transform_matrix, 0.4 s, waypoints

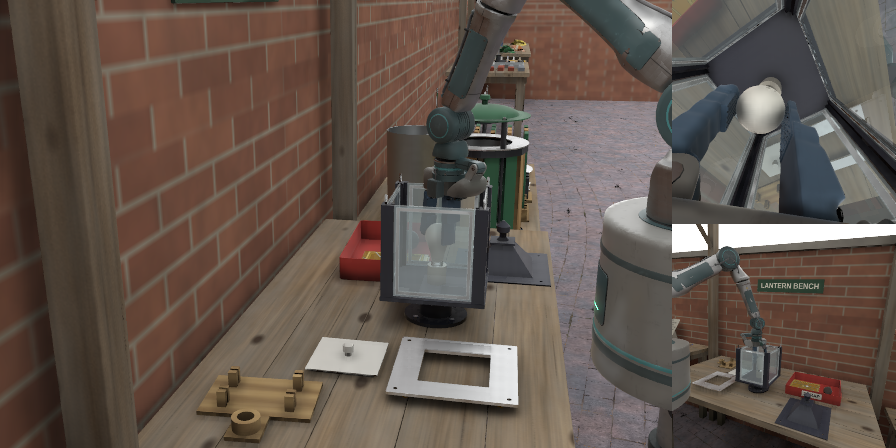R 487 -236 189, 0 -1 -100, -79 62 -1, 54. Base. Camera 169 1272 684, 34 -90 -29, -94 -35 -1
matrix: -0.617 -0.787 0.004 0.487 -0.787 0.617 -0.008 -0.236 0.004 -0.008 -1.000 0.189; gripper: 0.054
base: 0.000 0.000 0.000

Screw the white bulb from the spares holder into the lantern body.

matrix: -0.998 0.067 0.004 0.511 0.067 0.998 0.001 -0.224 -0.004 0.002 -1.000 0.188; gripper: 0.052
